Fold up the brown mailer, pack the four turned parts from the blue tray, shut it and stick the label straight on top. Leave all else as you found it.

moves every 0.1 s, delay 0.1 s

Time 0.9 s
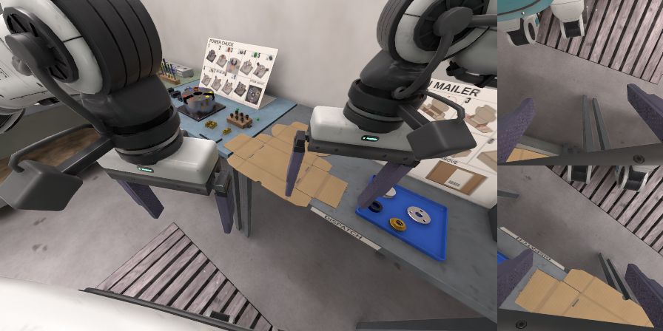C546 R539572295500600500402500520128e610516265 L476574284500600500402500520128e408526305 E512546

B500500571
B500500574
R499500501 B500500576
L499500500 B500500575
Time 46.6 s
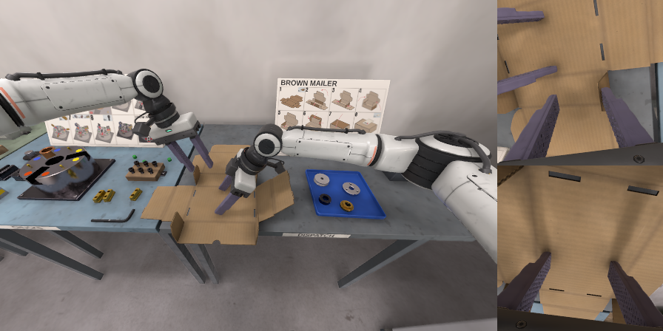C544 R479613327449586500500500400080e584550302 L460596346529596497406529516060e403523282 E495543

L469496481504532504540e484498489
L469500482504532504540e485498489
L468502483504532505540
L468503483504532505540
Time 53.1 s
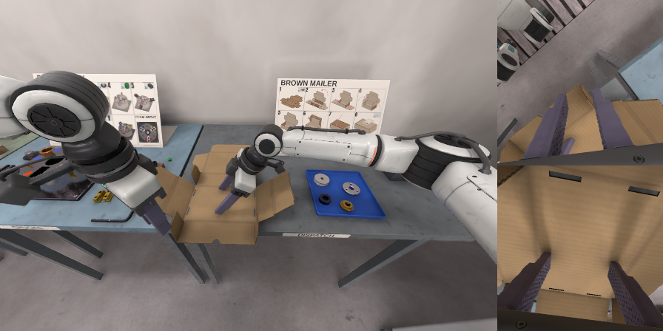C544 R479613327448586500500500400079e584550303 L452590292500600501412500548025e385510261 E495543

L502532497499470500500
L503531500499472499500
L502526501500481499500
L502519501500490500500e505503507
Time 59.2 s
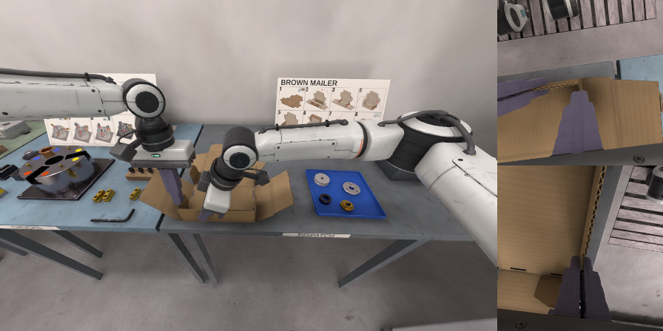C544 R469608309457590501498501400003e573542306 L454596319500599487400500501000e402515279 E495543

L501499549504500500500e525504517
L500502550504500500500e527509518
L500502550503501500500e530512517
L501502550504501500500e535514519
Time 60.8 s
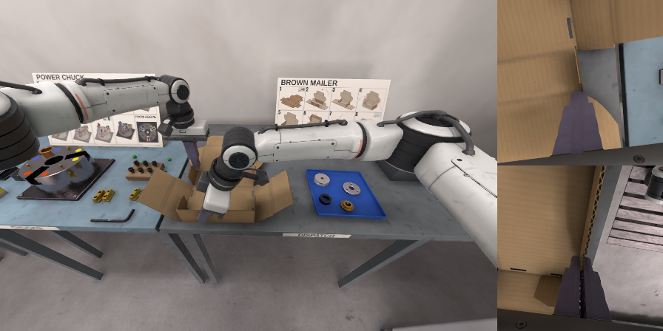C544 R469608308457590500499500400003e573542305 L455605357500600502400500502000e420526290 E495543

R500506503 L501489473503500500500
L501495472504500499500
L500499474504500499500
L500503476502500500500
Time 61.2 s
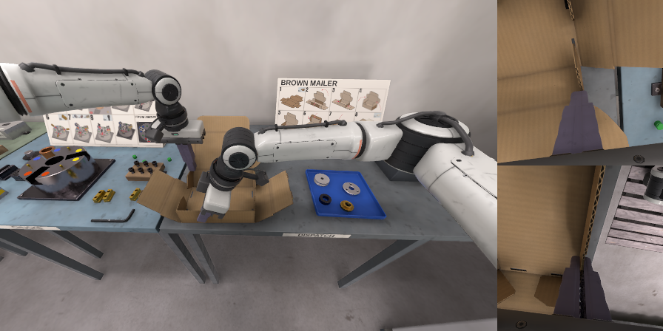C544 R469608308457590500500500400003e573542306 L455599347500599512400500502000e406516282 E495543

L500506479500500500500
L498507480497500500500
L497507479495500500500
L497506478492500500500
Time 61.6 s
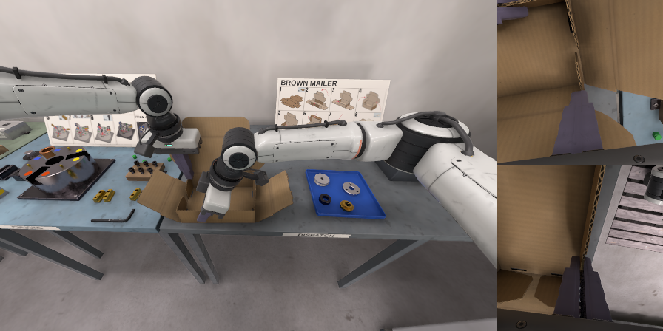C544 R469608308457590500500500400003e573542306 L454599338500599513400500502000e401515278 E495543

L498505477490500500500e499499499
L499506480491500500500
L500507483493500500500
L499508486
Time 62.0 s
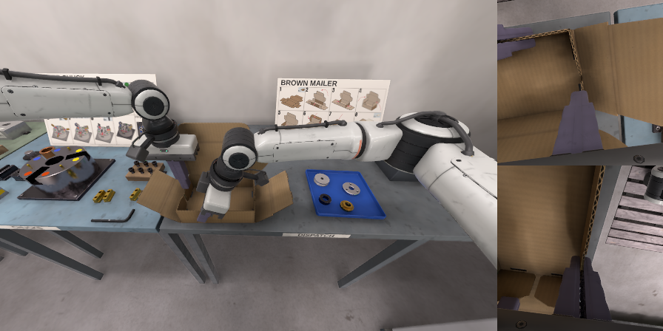C544 R469608308457590500500500400003e572542306 L454601330501600504400500502000e401515278 E495543

L499510487
L499507494
L499505498
hold
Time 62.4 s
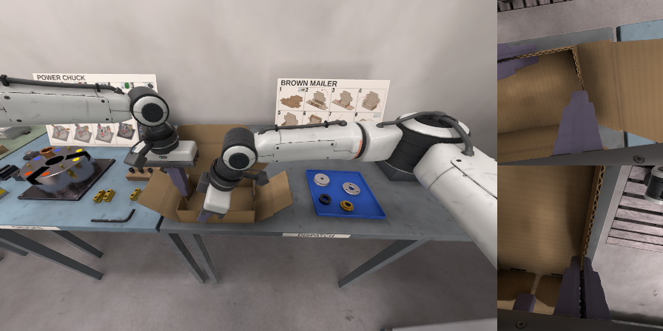C544 R469608309457590500500500400003e573542306 L454603326501600501400501502000e400515277 E495543

hold
R500506503500502500519 L499508500
L499511500
L499512499
R502503503
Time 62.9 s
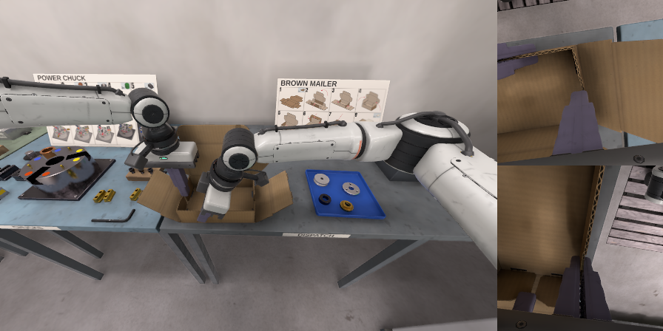C544 R469610309458591500499500400019e572542306 L454603326500600502400500502000e400516278 E495543

R507482502500502500500
R516464501499504500500
R526462503494513500500
R533467506489522500487
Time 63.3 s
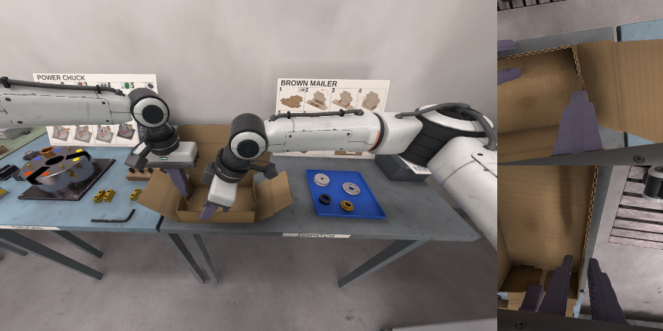C544 R476597309458591502489497401022e580537304 L454603326500600502400500502000e400516278 E495543

R538476509487526500500e534486489
R542484512487527499500
R545489514487527499500
R545491515487526500500
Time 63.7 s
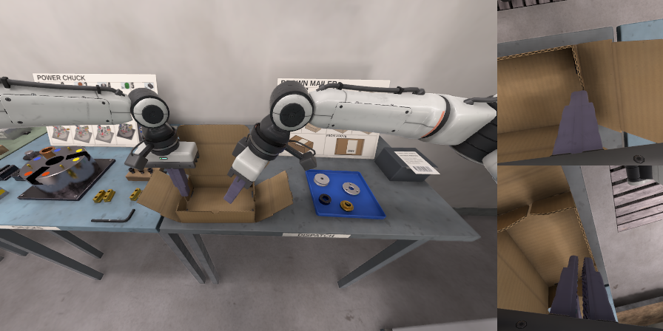C544 R492589313458591502455481413007e592533300 L454603326500600502400500502000e400516278 E495543

R545494516487526500500
R546497515487526499500
R546499513487526499500e531498477
R546501512487527499500
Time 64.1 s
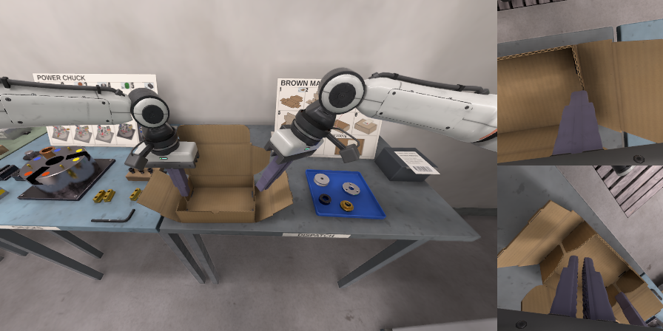C544 R516586320458591501422465449007e612533289 L454603326500600502400500502000e399515277 E495543

R547502511488527499500
R547504511488525499500
R543510511489522500500
R537519510491518499500
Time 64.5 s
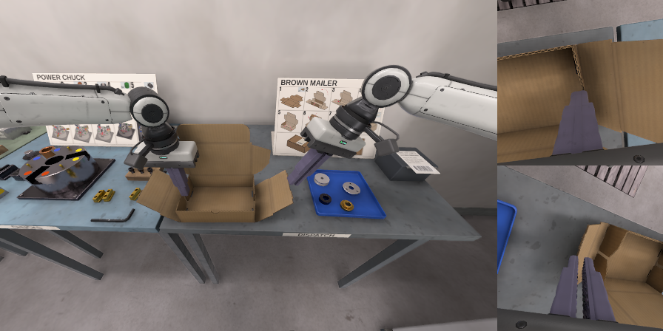C544 R536588324459591500409459489007e622535278 L454603326500600502400500502000e399515277 E495543

R520532506495510499500e508508491
R503540503e502510498
R497528501e499506501
hold
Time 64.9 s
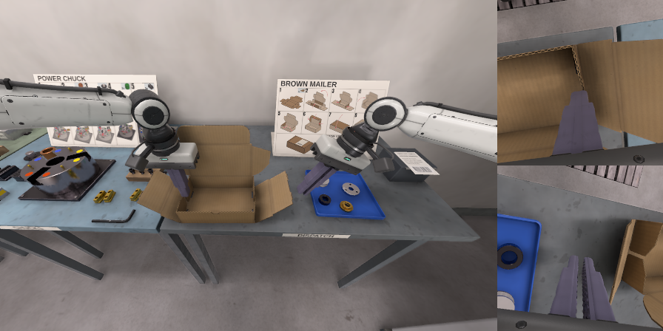C544 R541602326459591499409459499007e624539276 L454603326500600502400500502000e400516277 E495543

hold
hold
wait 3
R499500502
hold
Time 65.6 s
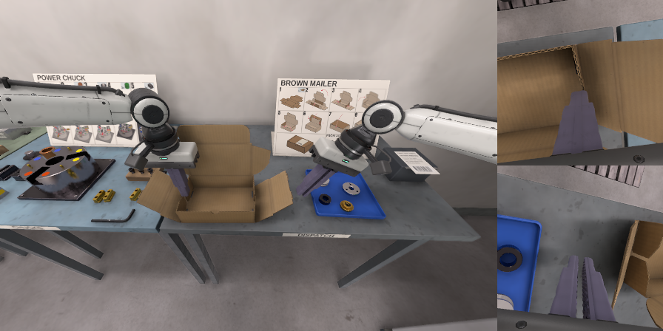C544 R541602326459591500409459499007e624538276 L454603326500600502400500502000e400516278 E495543

R499501501
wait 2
R481501501500500502507
R465500501500500503519
R470492501500500500500
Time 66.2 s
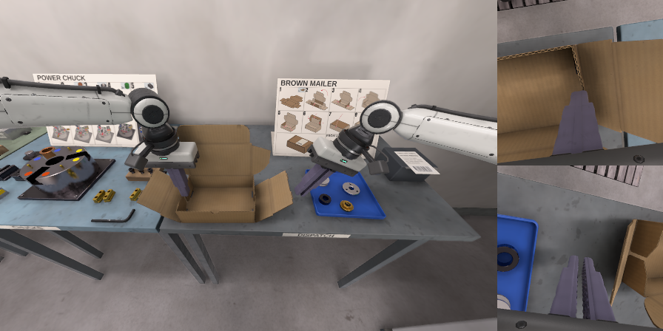C544 R535602326458591500409458499007e621539280 L454603326500600502400500502000e399516278 E495543

R481482502500500497525
R484477501500500492500
R482478501500500488507
R478481501500500485500e460473528
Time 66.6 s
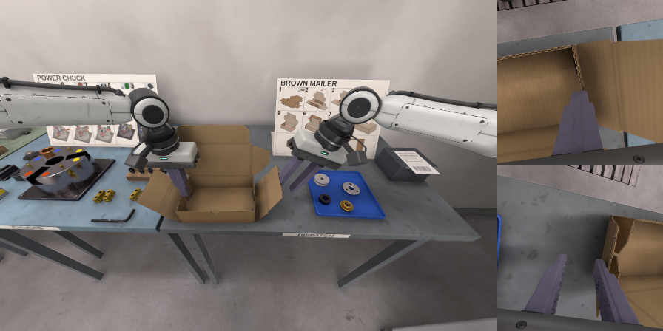C544 R527595326463593500407463499038e615535286 L454603326500600502400500502000e399516278 E495543

R475484501500500483500
R468490500500499484500
R467497500500499485500
R469504500500500488500
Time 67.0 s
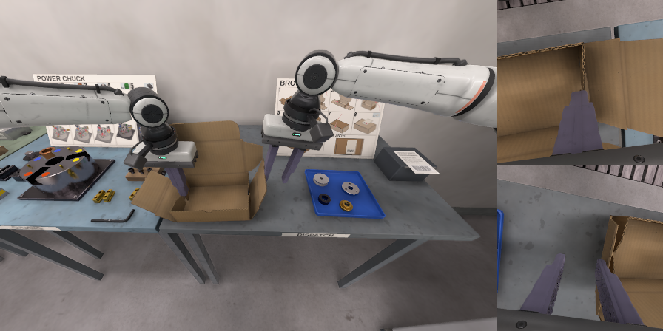C544 R518587326487599500401487499045e595524298 L453603326499600502400499501000e399515278 E495543

R475506501500500492500
R479513501
R483521501
R489525501
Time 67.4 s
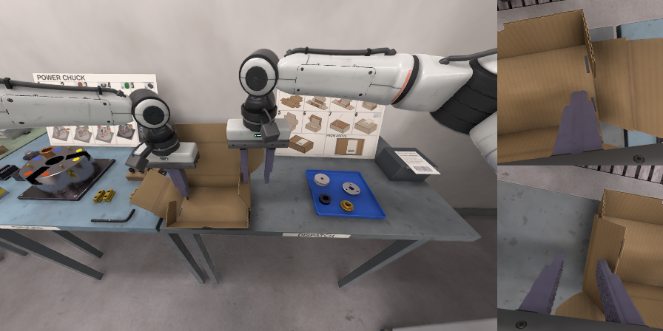C544 R506589326500600500400500498045e577522303 L454603326500600502400500502000e400516278 E495543

R494527501
R498529500e495511503
R500534500e495512503
R503543500
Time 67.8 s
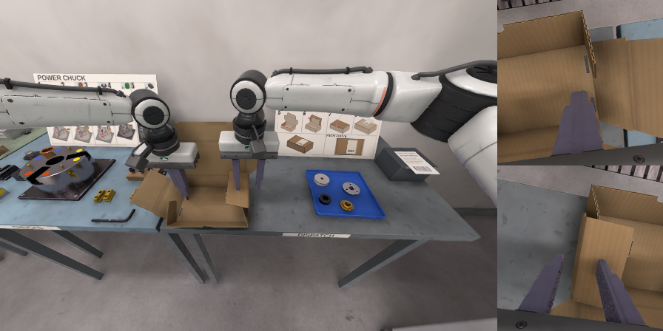C543 R501596326497600502400497498045e575525305 L454604327500600502400500502000e400516278 E495543

R506553500 L499510500
R499503504499500500500 L499503504499500500500
hold
hold
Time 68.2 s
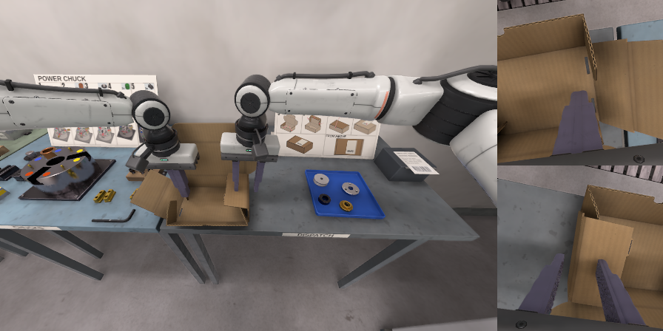C544 R500596326492600501400492499045e577526304 L454603326500600502400500502000e400515277 E495543

hold
hold
hold
hold
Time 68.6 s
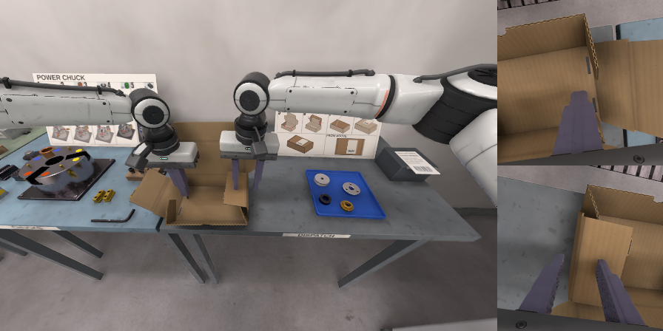C544 R500597326494600501400494499045e576526304 L454603326500600502400500502000e400516277 E495543

hold
hold
hold
hold
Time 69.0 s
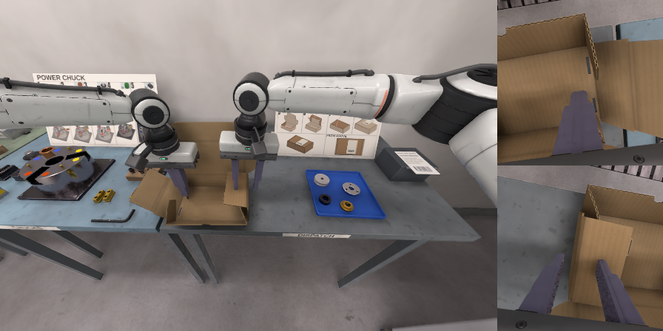C544 R500597326494600501400494499045e576526304 L454603326500600502400500502000e400516277 E495543

hold
hold
R501494500 L496503501
R501482500 L492503502
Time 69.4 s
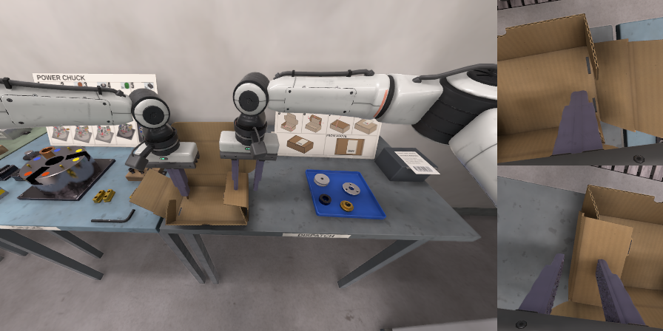C544 R500596326494600501400494499045e576526304 L454603326500600502400500502000e399516277 E495543

R502471499 L489502503
R503467495e501481496 L489501502
R500475489 L490501503
R496488483501498500500 L491500503
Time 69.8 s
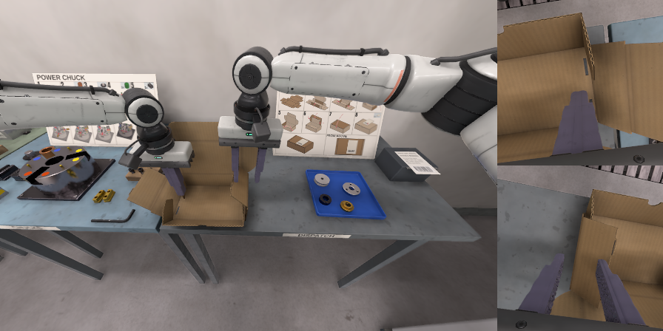C544 R501584325494600502400494499045e576519302 L450603327500600502400500502000e397516276 E495543

R493497480504489500500
R492500479508478501500
R492502479511472502500
R492503479513469501500
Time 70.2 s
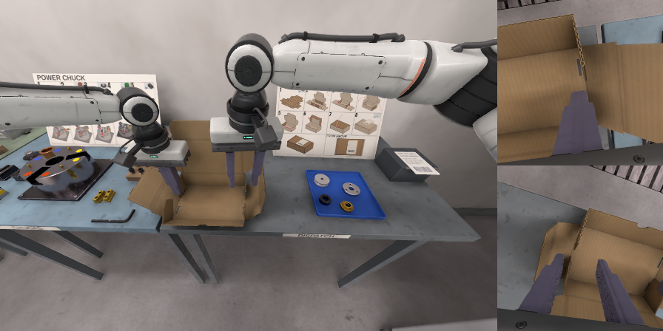C544 R498582315492599509403495475045e578518302 L448603327500600502400500502000e397516275 E495543

R492504479513468499500e502495498
R491505480514468498500e499493498
R490507481514469497500
R490510482514469496500
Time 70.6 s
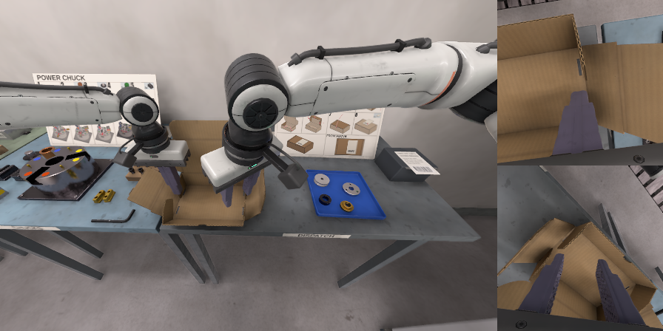C544 R494584306485596525427507432045e577516301 L448603327500600502400500502000e397516275 E495543

R490514485515470495500
R490517488516470494500
R490519492517471492500
R491519495517472491500
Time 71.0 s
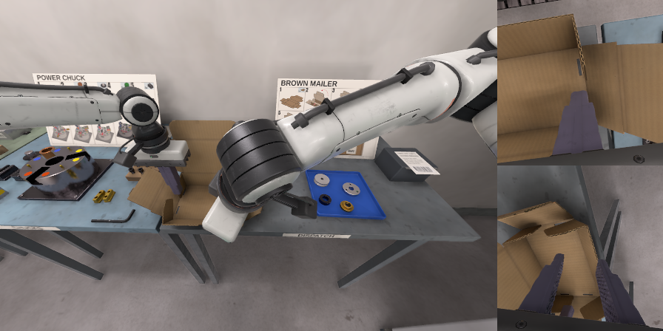C544 R489591300478589539467531411045e571516302 L448603327500600502400500502000e397516275 E495543

R492516496514477492500e481497501
R494511497511483494500e485496500
R497505499506490496500
R500502500
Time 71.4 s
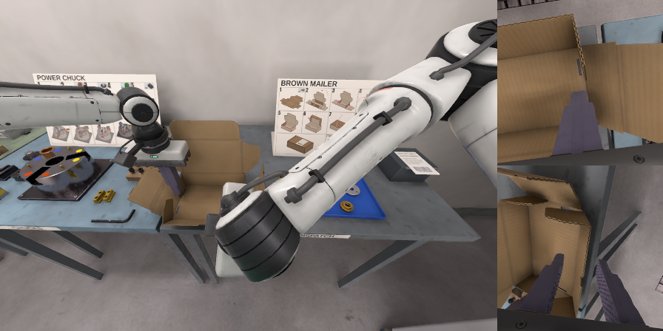C544 R486597298473583549500551414045e564515302 L448603327500600502400500502000e397516275 E495543

hold
hold
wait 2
R500500500
R501500500
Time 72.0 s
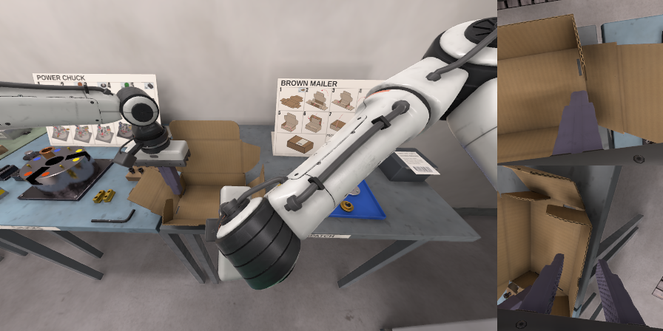C544 R486597298473583549501551414045e564515302 L448603327500600502400500502000e397516275 E495543

hold
R500500500
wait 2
R494510508499501500500
R489521515
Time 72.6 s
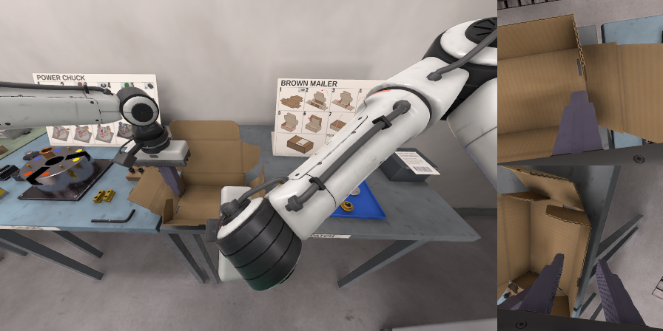C544 R486597299473583549501551414045e564516303 L448603328500600502400500502000e397516275 E495543

R489526517
R491524514
R496515508
hold
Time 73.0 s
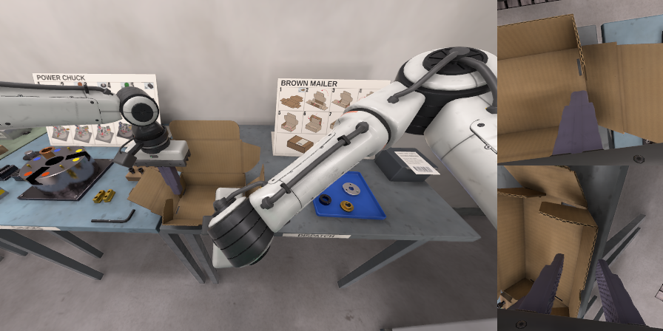C544 R482608305474584548501550414045e561523304 L448603327500600502400500502000e397516275 E495543

R500500501
R500500500500500500494
R500500500
hold
hold
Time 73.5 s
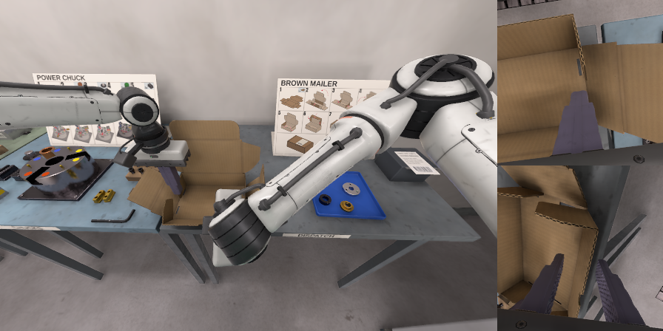C544 R482608305474583549501550414039e561523304 L448603327500600502400500502000e397516275 E495543

R500500500500500500494
hold
R500500501500500500494
hold
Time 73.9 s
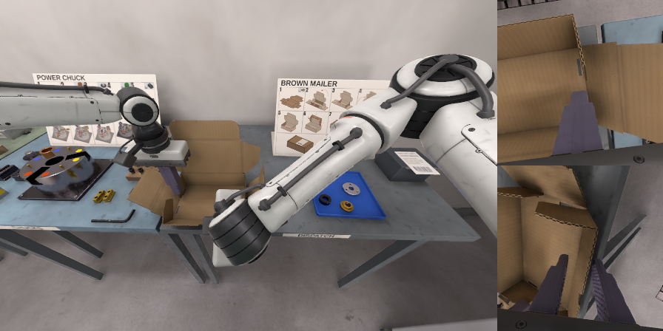C544 R482608305474583549501550414027e561523304 L448603327500600502400500502000e397516275 E495543

R500500500500500500494
hold
R500500500500500500494
hold
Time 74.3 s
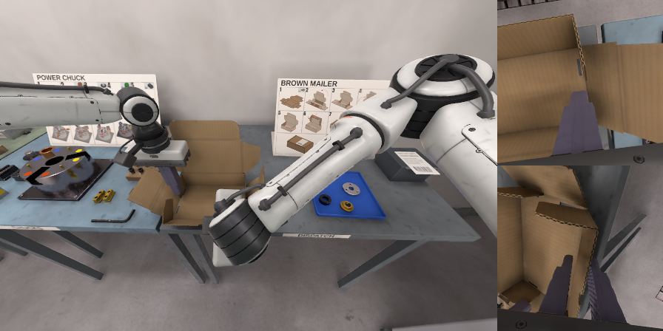C544 R482608305474583549501551414015e561523304 L448603327500600502400500502000e397516275 E495543

R500500501500500500494
hold
R499500500500500500497
hold
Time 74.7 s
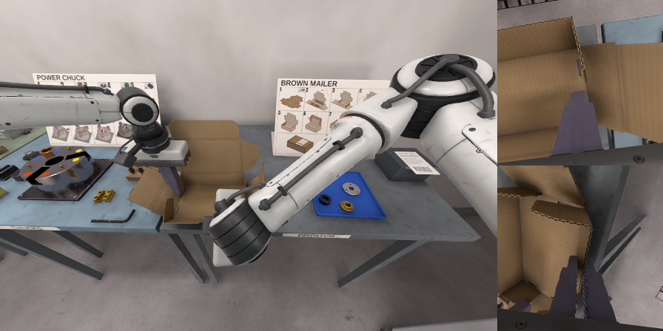C544 R482608306474583549500551414004e561523304 L448603328500600502400500502000e397516275 E495543

R500502498499500500497
hold
hold
R500502498498499500504
hold
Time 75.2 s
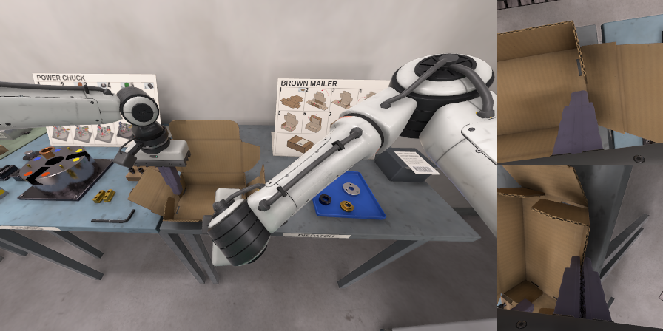C544 R482607306474583550500552414002e561523304 L448603328500600502400500502000e397516275 E495543

hold
hold
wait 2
R500502501492499500500 L497501502
R500501504485499500500 L495501504
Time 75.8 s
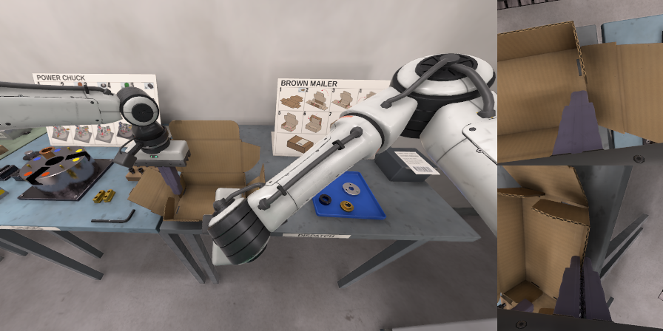C544 R482607306474585546500548412003e563523305 L448603328500600502400500502000e396517275 E495543

R500501505481499500500e522500499 L494501504
R500502505481500500500e517501499 L494501504
R500502505482500500500 L495502503
R500503505482500500500
